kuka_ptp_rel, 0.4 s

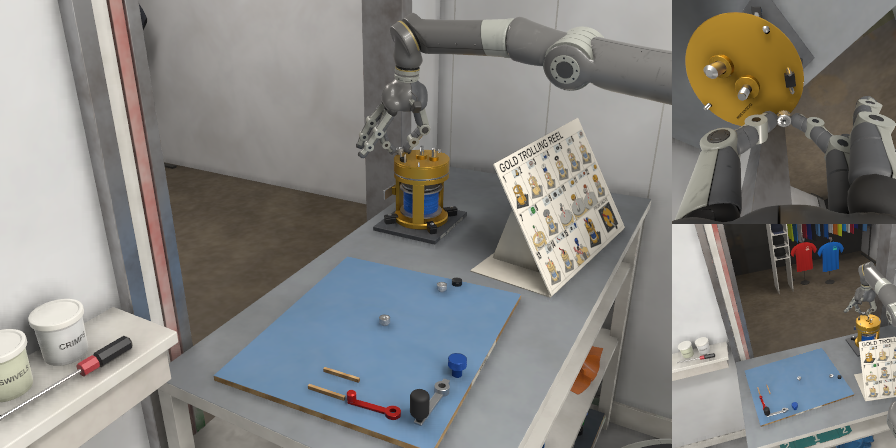R joints 3 76 -15 18 -15 95 -80, 870 -90 1007, 13 -4 -99, 73 69 6, 17, tips 0 -21 175, 30 102 174, 0 19 178, -30 96 176. Torso joints 819. Base. Camera 98 1320 1522, 52 -75 -41, -83 -56 -4

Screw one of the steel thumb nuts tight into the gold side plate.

PTP_REL {A1 0.14, A2 -4.66, A3 3.69, A4 9.18, A5 0.82, A6 -7.19, A7 -15.23}
GRIP(24.5)
SET_thumb({thumb_x 0.0, thumb_y -7.7, thumb_z 1.1})
SET_index({index_x 0.0, index_y -3.0, index_z 2.0})
SET_middle({middle_x 0.0, middle_y 10.5, middle_z 3.1})
